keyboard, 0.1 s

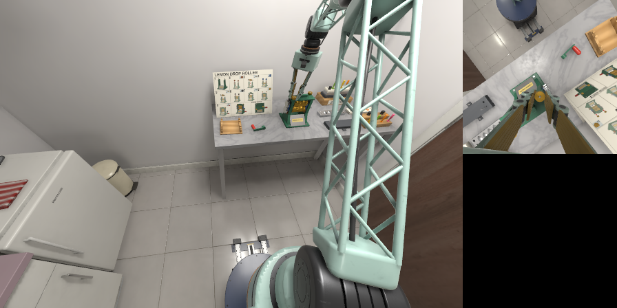R 394 529 932, 0 100 0, -81 0 59, 28. Base. Camera 741, 0 76 65, 100 0 0

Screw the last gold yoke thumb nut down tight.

> e1 x14
